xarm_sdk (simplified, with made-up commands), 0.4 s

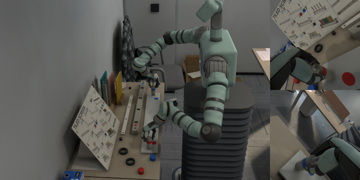R 362 -279 80, 0 0 -100, -100 -10 0, 22, tips 12 19 104, 17 54 106, 3 54 105. L 357 292 75, 0 0 -100, -94 -35 0, 22, tips 14 -21 105, 18 -55 105, 3 -56 105. Base. Camera 247 1645 1146, 11 -86 -49, -99 -10 -4
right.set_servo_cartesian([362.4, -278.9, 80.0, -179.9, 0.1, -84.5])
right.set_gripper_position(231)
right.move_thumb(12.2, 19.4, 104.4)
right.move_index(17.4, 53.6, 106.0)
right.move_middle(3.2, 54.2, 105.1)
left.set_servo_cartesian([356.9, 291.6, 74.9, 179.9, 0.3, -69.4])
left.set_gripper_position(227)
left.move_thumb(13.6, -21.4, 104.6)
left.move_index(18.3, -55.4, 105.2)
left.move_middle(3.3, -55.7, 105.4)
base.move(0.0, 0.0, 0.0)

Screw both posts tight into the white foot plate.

right.set_servo_cartesian([363.0, -277.4, 79.7, -179.8, 0.3, -130.2])
right.set_gripper_position(70)
right.move_thumb(14.8, 40.2, 98.6)
right.move_index(17.4, 37.6, 100.0)
right.move_middle(3.6, 48.2, 102.1)
left.set_servo_cartesian([356.5, 291.0, 74.5, 179.5, 0.1, -114.8])
left.set_gripper_position(70)
left.move_thumb(14.6, -41.3, 97.6)
left.move_index(17.3, -42.4, 101.2)
left.move_middle(4.1, -48.7, 102.4)
base.move(0.1, 0.2, 0.0)
